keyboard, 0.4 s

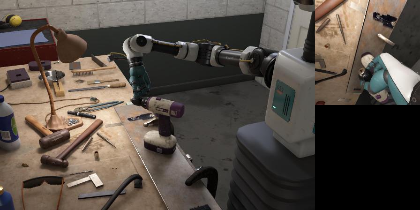R -73 681 1279, 7 43 -90, 21 88 43, 19, tips 15 23 124, 16 69 125, 6 44 63, -10 42 56, -22 42 51. Camera 1800, 1 48 88, 100 -1 0

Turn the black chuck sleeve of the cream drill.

> i1 e1 l1 x15
